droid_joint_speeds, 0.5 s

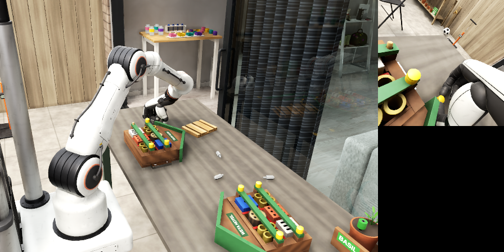R joints -37 40 80 24 70 -119, 493 497 -1, 0 0 -100, -41 91 0, 4, tips 24 48 155, 26 84 157, 9 62 105, -14 57 93, -31 55 84. Torso joints 453. Base. Camera -35 -834 720, 42 79 -44, 89 -45 4

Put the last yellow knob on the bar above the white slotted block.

[0.00, 0.00, 0.00, 0.00, 0.00, 0.00, 1.00, 0.002, 0.020, -0.010, 0.004, -0.018, -0.010, 0.000, 0.000, -0.015, 0.000, 0.000, -0.013, 0.002, 0.002, -0.011, 0.000, 0.000, 0.000, 0.000]
